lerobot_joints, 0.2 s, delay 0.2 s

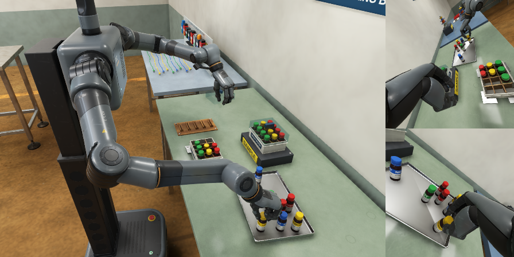R joints 13 66 -32 90 51 -38 25, 586 -451 81, 0 0 -100, 100 1 0, 16, tips 17 30 123, 25 64 125, 6 61 125, -13 40 62. L joints 45 59 -49 118 68 -57 7, 550 81 232, 0 -1 -100, -57 82 -1, 21, tips 17 -29 123, 25 -66 124, 6 -65 125, -13 -40 66. Torso joints 807. Base. Camera 298 -980 797, 9 83 -56, 99 -11 -1
{"right_j1.pos": 12.6, "right_j2.pos": 66.4, "right_j3.pos": -31.6, "right_j4.pos": 90.1, "right_j5.pos": 50.8, "right_j6.pos": -37.8, "right_j7.pos": 25.3, "right_grip.pos": 17, "right_thumb_x.pos": 16.8, "right_thumb_y.pos": 30.1, "right_thumb_z.pos": 123.4, "right_index_x.pos": 25.0, "right_index_y.pos": 63.8, "right_index_z.pos": 124.8, "right_middle_x.pos": 5.6, "right_middle_y.pos": 61.5, "right_middle_z.pos": 124.5, "right_ring_x.pos": -13.2, "right_ring_y.pos": 40.4, "right_ring_z.pos": 61.8, "left_j1.pos": 44.6, "left_j2.pos": 58.7, "left_j3.pos": -49.4, "left_j4.pos": 117.6, "left_j5.pos": 67.7, "left_j6.pos": -57.3, "left_j7.pos": 6.9, "left_grip.pos": 21, "left_thumb_x.pos": 16.6, "left_thumb_y.pos": -28.6, "left_thumb_z.pos": 123.3, "left_index_x.pos": 25.2, "left_index_y.pos": -65.9, "left_index_z.pos": 124.3, "left_middle_x.pos": 5.6, "left_middle_y.pos": -65.4, "left_middle_z.pos": 124.6, "left_ring_x.pos": -13.1, "left_ring_y.pos": -40.3, "left_ring_z.pos": 66.5, "t1.pos": 807.2, "forward.pos": 0.0, "left.pos": 0.0, "turn_left.pos": 0.0}

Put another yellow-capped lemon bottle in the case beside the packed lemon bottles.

{"right_j1.pos": 12.0, "right_j2.pos": 73.2, "right_j3.pos": -29.0, "right_j4.pos": 97.4, "right_j5.pos": 55.4, "right_j6.pos": -41.1, "right_j7.pos": 26.5, "right_grip.pos": 1, "right_thumb_x.pos": 17.6, "right_thumb_y.pos": 41.0, "right_thumb_z.pos": 120.5, "right_index_x.pos": 25.0, "right_index_y.pos": 58.1, "right_index_z.pos": 123.0, "right_middle_x.pos": 5.6, "right_middle_y.pos": 55.5, "right_middle_z.pos": 122.5, "right_ring_x.pos": -13.2, "right_ring_y.pos": 41.3, "right_ring_z.pos": 57.9, "left_j1.pos": 44.6, "left_j2.pos": 58.8, "left_j3.pos": -49.3, "left_j4.pos": 117.7, "left_j5.pos": 67.8, "left_j6.pos": -57.3, "left_j7.pos": 7.0, "left_grip.pos": 22, "left_thumb_x.pos": 16.7, "left_thumb_y.pos": -28.9, "left_thumb_z.pos": 123.4, "left_index_x.pos": 25.4, "left_index_y.pos": -65.8, "left_index_z.pos": 124.3, "left_middle_x.pos": 5.6, "left_middle_y.pos": -65.4, "left_middle_z.pos": 124.6, "left_ring_x.pos": -13.3, "left_ring_y.pos": -40.4, "left_ring_z.pos": 65.9, "t1.pos": 806.4, "forward.pos": 0.0, "left.pos": 0.0, "turn_left.pos": 0.0}
